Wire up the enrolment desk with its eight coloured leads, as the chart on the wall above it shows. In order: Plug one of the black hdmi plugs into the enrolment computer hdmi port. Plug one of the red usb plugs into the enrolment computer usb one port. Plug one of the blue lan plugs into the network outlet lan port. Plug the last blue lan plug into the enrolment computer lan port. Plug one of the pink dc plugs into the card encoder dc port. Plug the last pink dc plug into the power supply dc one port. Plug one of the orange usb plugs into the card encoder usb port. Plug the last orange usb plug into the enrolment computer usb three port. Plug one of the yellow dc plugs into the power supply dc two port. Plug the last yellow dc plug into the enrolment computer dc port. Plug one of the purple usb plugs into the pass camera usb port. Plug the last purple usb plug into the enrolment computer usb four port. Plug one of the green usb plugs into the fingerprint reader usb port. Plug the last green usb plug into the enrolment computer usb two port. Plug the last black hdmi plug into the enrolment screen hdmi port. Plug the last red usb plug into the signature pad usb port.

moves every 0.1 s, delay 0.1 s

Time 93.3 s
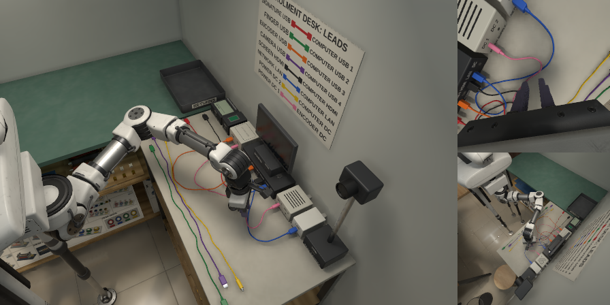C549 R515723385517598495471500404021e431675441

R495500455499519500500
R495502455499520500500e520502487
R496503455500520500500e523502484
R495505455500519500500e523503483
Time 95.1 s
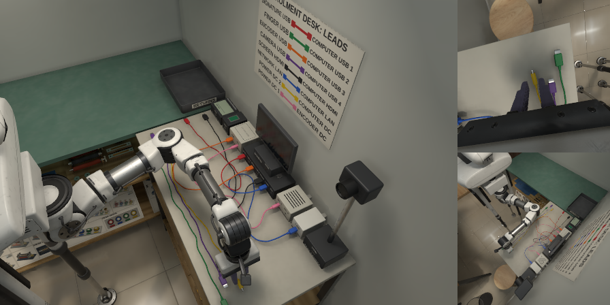C549 R509729336508599485411500455021e457680421

R500514499500499500500
R500513499
R500513500
R500513500
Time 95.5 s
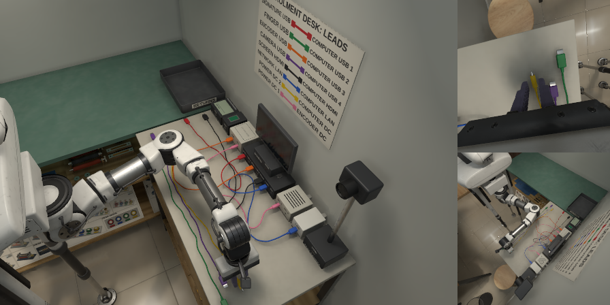C549 R509734336508599485411500454021e457683421

R500511500
R500507500
R500503500500499500500
hold
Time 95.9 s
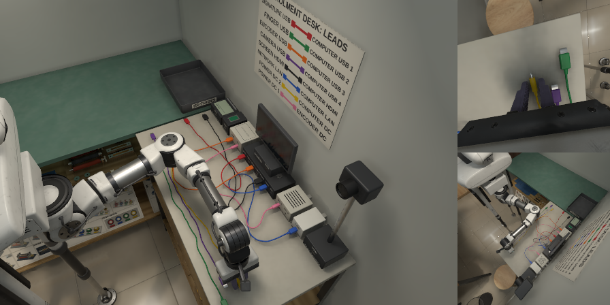C549 R509738336508598485411500454021e457685421

hold
R500501500500500500479
hold
hold
hold
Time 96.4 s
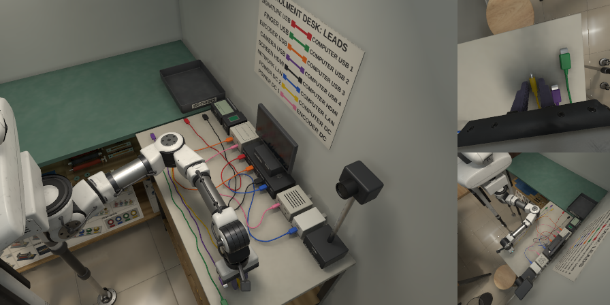C549 R509738336508598485411500454020e457685421

hold
hold
hold
hold
R501491502500499500500e498493502
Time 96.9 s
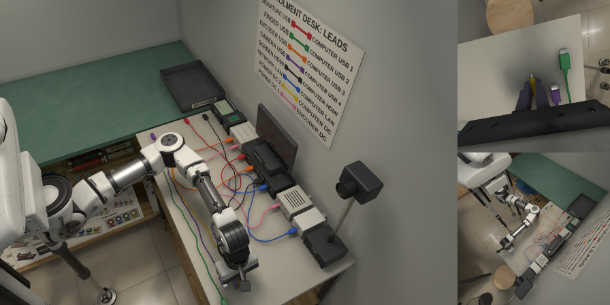C549 R509738336508599485411500454010e457685421

R502482503500498500500e499488500
R504477508500493500500e497487502
R507479513500487500500e495488504
R511485520500484500500e492491508
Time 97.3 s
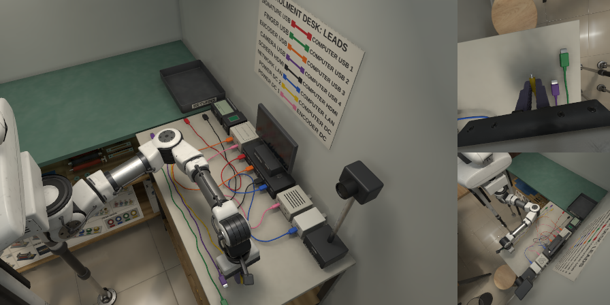C549 R511731338509598485415500447010e456682422

R513491523500482500500e492494508
R513496525500482500500e492496508
R513498525500482500500e492495507
R514498525500481500500
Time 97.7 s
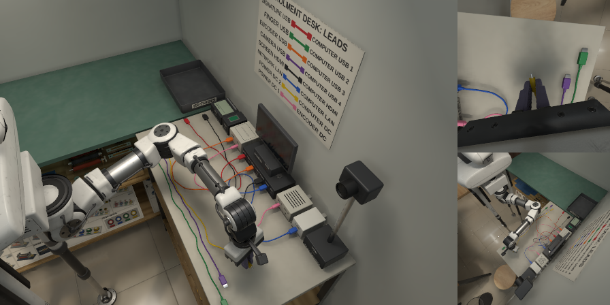C549 R517728349513598488435500424010e452678426

R514498526500481500500
R513498526500481500500
R513498525501482500500
R513498525501482500500e496495503
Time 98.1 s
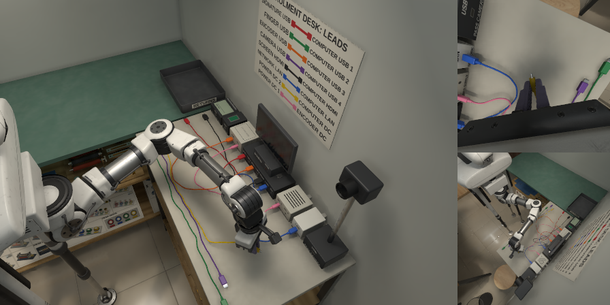C549 R522727359515598492456500410010e450677428

R513499525500481500500e496495503
R513499526500481499500e496496503
R513499526500482499500e497496502
R513499526500482500500
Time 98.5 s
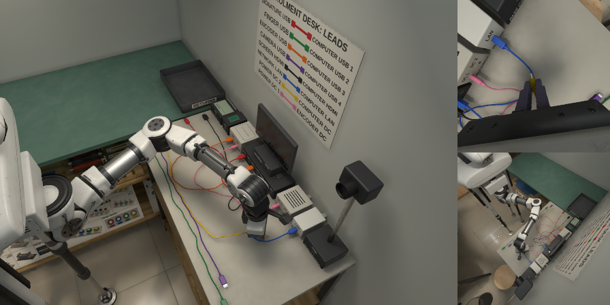C549 R528726370517598497482500402010e448676429

R513499525500481500500
R512500525500481500500
R512501525500482500500
R513505524500482500500
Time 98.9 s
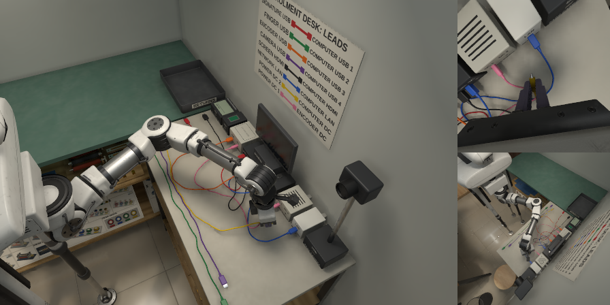C549 R534726382517599502514500401010e448675429

R513510522501482500500e503500497
R510515516501482500500e503501497
R507516509500484500500
R505513504500489500500
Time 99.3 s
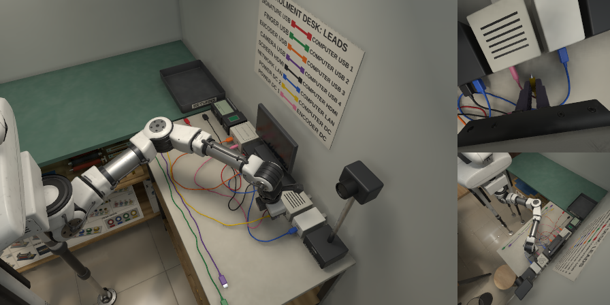C549 R539732389515599507539500408010e450676428

R503507502500494499500
R501503501500497499500
R500501500500499500500
R500501500
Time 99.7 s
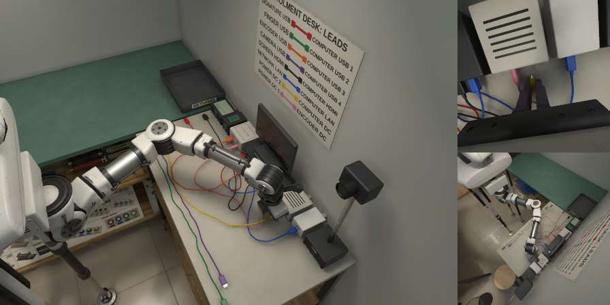C549 R539734390516598508545500411010e450677428

hold
hold
hold
R503499497
R506499495
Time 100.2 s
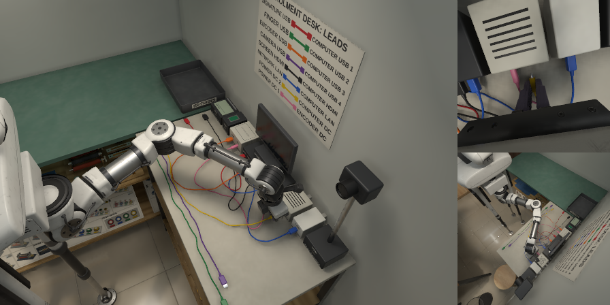C549 R540734390516598508544500410010e450678427

R508500497
R508500500
R508500503
R507500503
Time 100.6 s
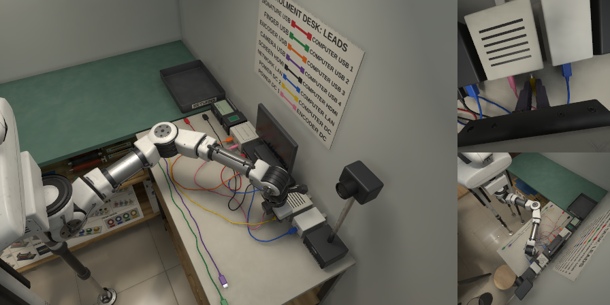C549 R543734389515599508544500410010e453678425

R506500503
R506500503
R507499503
R508499504
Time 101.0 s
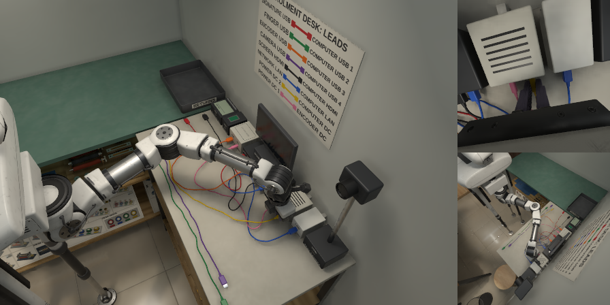C549 R545734390514599507544500410010e454679424

R507499503
hold
R501499500
R498499499e496495503
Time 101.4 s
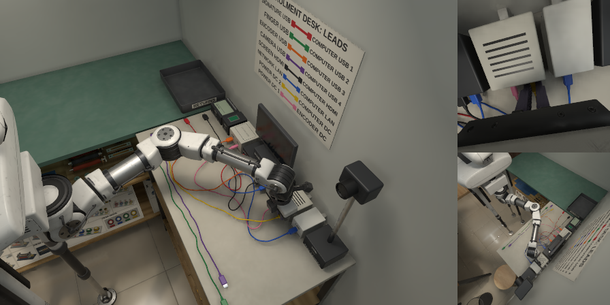C549 R546734390515599507545500410010e455679423

R497499498
hold
hold
R498499498500500501510
hold
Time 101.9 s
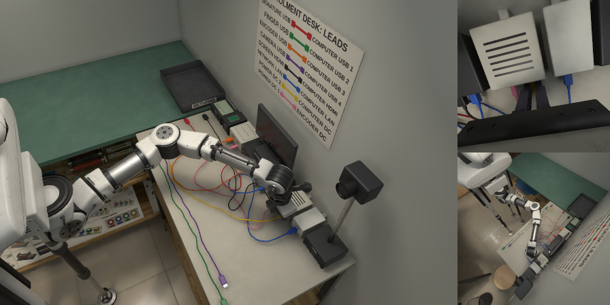C549 R546734390516598508544500410010e454678423

hold
hold
hold
R499499500
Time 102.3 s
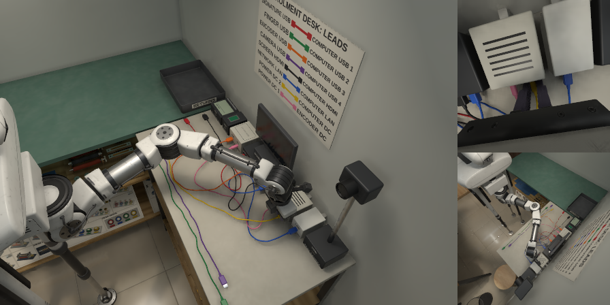C549 R546734390516598508544500410020e454678423

R498495500
R494485500
R486478505500498500500
R476476514500494500500
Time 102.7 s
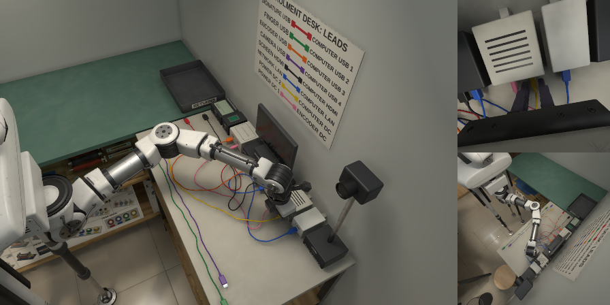C549 R544730390515598508545500410020e452675425

R468481524499491500500e471488524
R463490532499488500500e465490527
R461497536500487500500e462494527
R461500537500486501500e460496525
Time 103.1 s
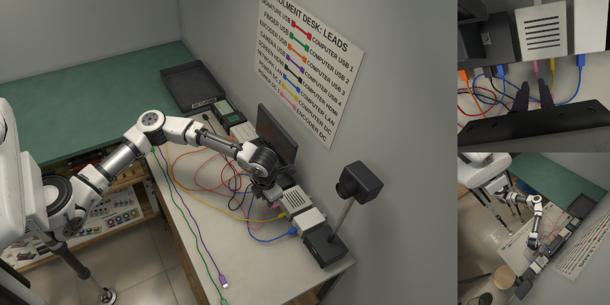C549 R530723401515598510557499418020e437671436

R460501537500486501500e461497522
R460501537500486501500e459498520
R460500536500486501500e458498518
R459500536500486501500e458497515
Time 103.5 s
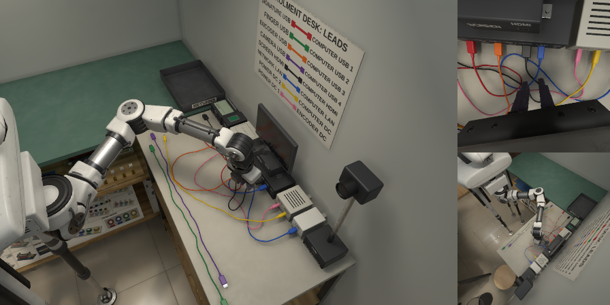C549 R515723416513598513571500430020e424670444

R459500535500486500500e456498513
R458500535500486500500e455500511
R458500534499486501500e456499508
R458501534499486501500e457498505
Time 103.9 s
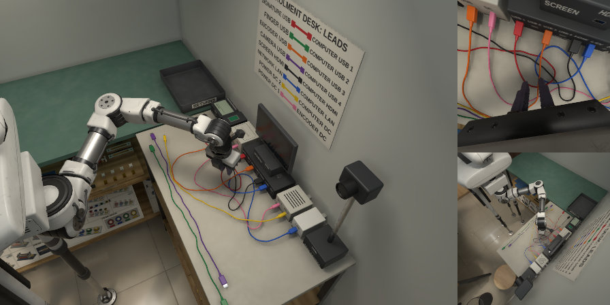C549 R497723431510598515584500446020e405669450

R459500535500486501500e458499503
R459500534500486500500e458500501
R459501534500486500500e459500499
R458501534500486501500e460501497
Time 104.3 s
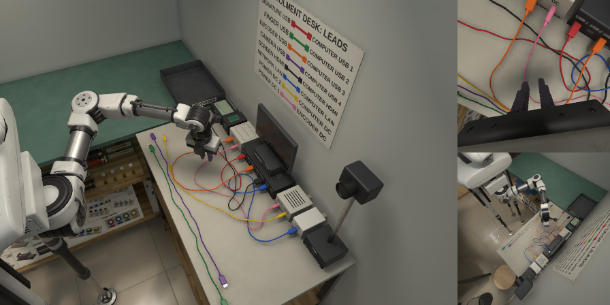C549 R477723448506599516595499468020e382669451

R458502535500486501500e461501495
R458503534500487500500
R459505534501487500500
R459506534501486501500e468502492
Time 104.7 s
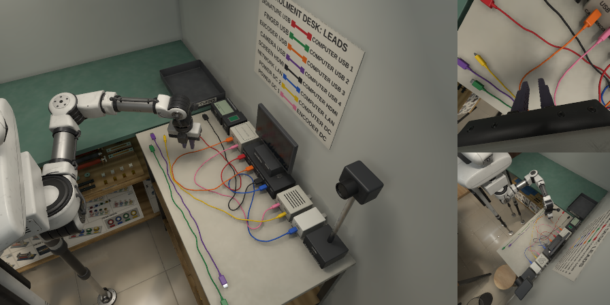C549 R461724461503599517599499485020e369670450

R460507533500486501500e472502492
R461507531500486500500e475504492
R467507527500486500500e480504493
R475505521500487500500e487502495
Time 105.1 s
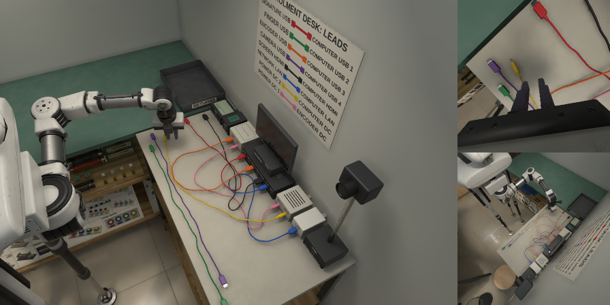C549 R442727477499599517600500509020e354672445

R484503513500490500500
R490502507500493501500
R496501503
R499500501500499500500
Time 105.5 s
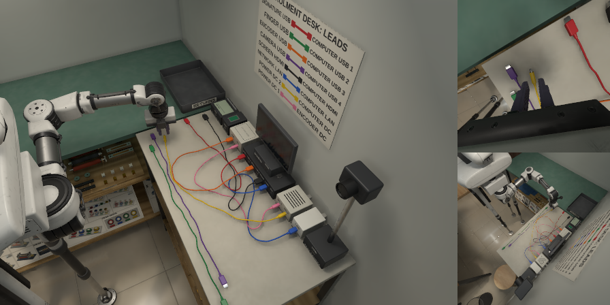C549 R436729482496599517598500522020e352673445

hold
hold
hold
hold
R500506500
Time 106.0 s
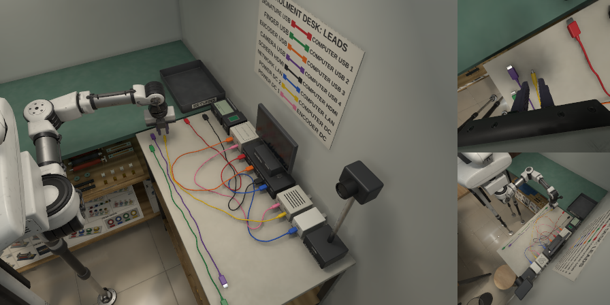C549 R436729482496599516597500523020e352673445

R500512500501500500500
R500514500
R500513500
R500514500
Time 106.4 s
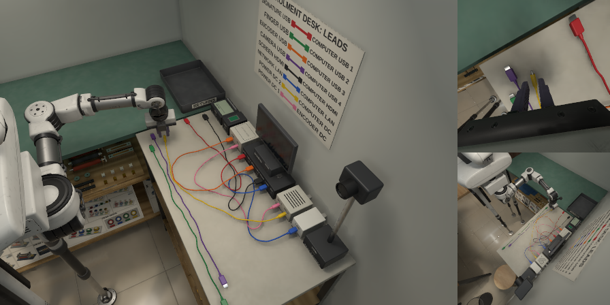C549 R436733482496598517597500522020e352675445

R500513500
R500510500e500501500
R500507500
hold
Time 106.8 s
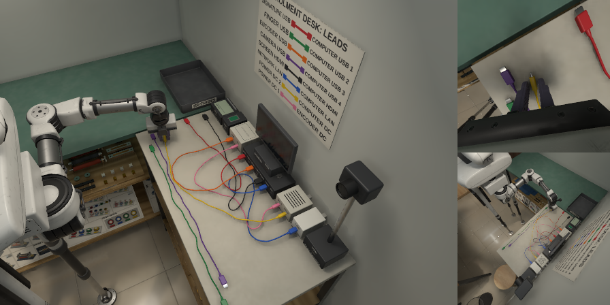C549 R436738482496598517597500523020e352677445

hold
R500502500500500500480
hold
hold
hold
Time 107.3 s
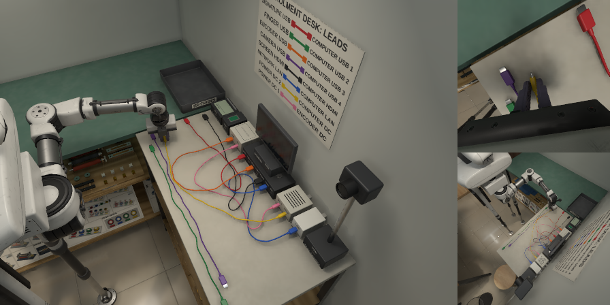C549 R436739482496598518597500523010e352677445

hold
hold
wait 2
R502491499
R505481497500502500500
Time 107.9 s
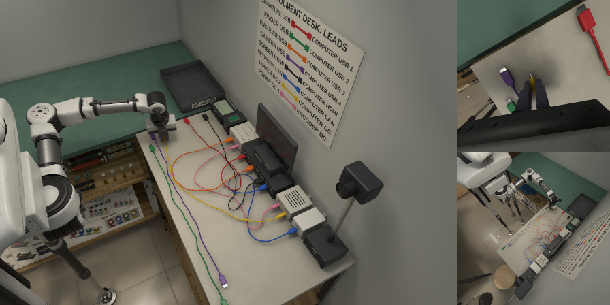C549 R436739482496598517597500523010e352677445

R513475488500506500500
R524477478500511500500
R534486469500514500500e520490506
R539494464500515500500e525493508
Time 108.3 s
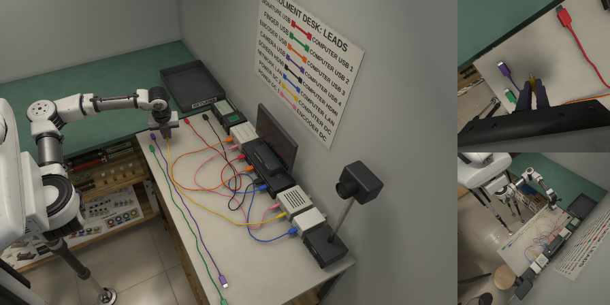C549 R443729475498598518599500511010e357672447

R541497462500516500500e529496509
R541498462499516500500e532499509
R541498463499516500500e534499508
R541498463500516500500e536500507
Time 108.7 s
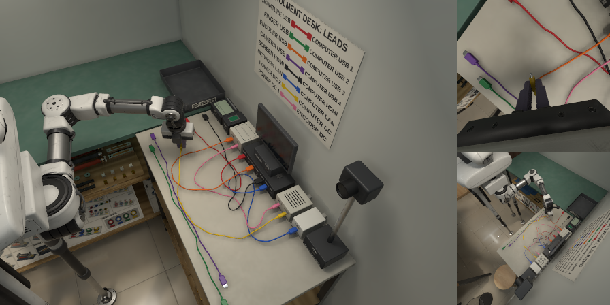C549 R461727459502598518599500487010e371671450

R542498463500516500500e540498505
R543499464500516500500e541500504
R544499466500516499500e542501502
R544499466500516499500e544499499
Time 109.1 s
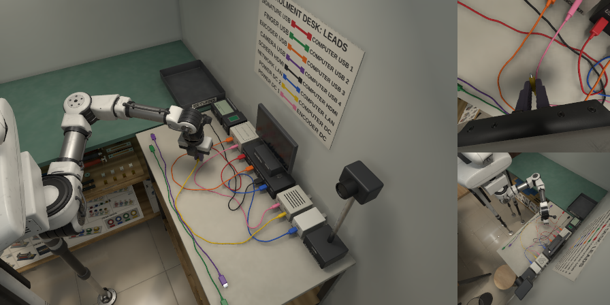C549 R476727445505598517594501467010e384671452

R545499467500516500500e545500497
R546499468500517500500e547501494
R546499469500517499500e545502492
R546499469500516499500e546503489
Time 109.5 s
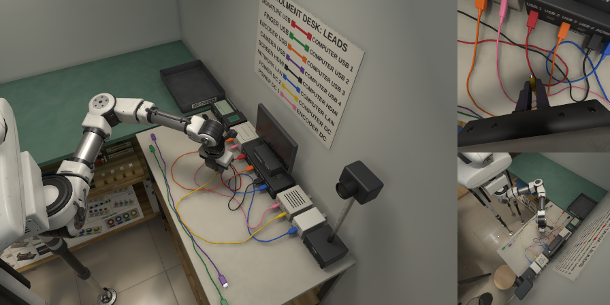C549 R496726430509598515583501445010e404671450

R547499469500516499500e546503486
R547501470500516500500e544504484
R544504474500516500500e541506483
R539509478500516499500e535509484
